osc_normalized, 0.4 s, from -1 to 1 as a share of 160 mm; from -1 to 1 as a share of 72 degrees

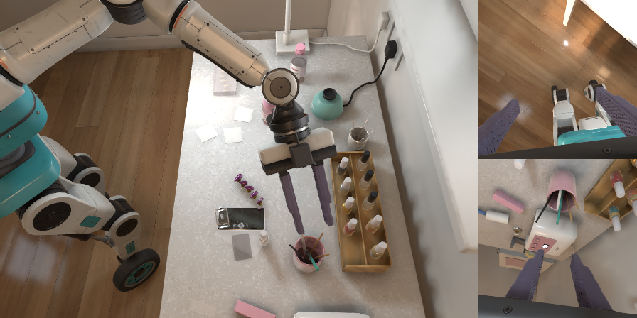R 368 -716 963, -33 -66 -68, 88 -48 5, 45. L 322 125 1113, 0 0 -100, 0 -100 0, 128. Camera 149 -819 1602, 29 41 -87, 73 -68 -8

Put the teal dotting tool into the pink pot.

[0.006, 0.008, 0.026, -0.004, 0.002, 0.003, 0.01, 0.000, 0.000, 0.000, 0.000, 0.000, 0.000, -1.00]
